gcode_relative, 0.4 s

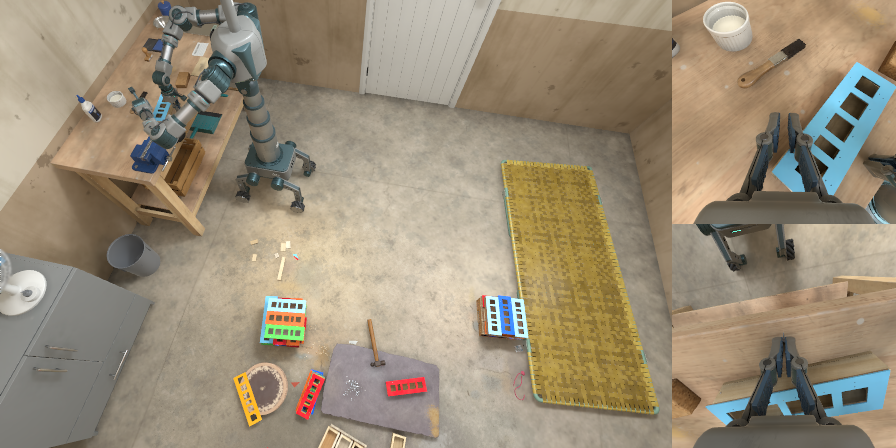R 428 119 860, 0 0 -100, 13 99 0, 2. L 569 195 914, 52 -51 -69, -70 -71 0, 10. Base. Camera -755 1325 2316, 9 -42 -90, -98 -21 0

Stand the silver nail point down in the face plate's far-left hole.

T1 G91 G1 X3.6 Y0.0 Z-0.4 A0.0 B0.0 C0.0 S2.9
